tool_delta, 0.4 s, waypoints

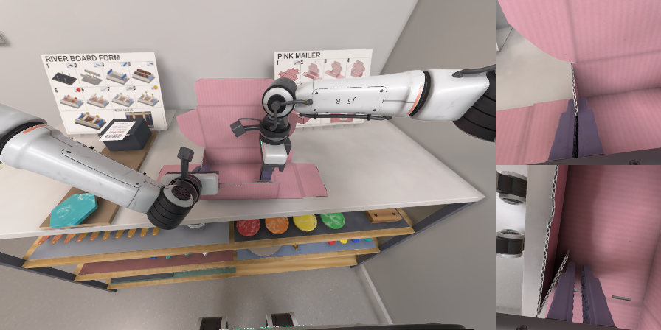R 48 397 309, -6 100 -4, -3 3 100, 10. L -141 396 375, -2 51 86, 100 0 2, 2. Base. Camera 422, 0 72 70, 100 0 0

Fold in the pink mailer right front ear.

R501506445485503499501 L495500503500500500498 B500500500
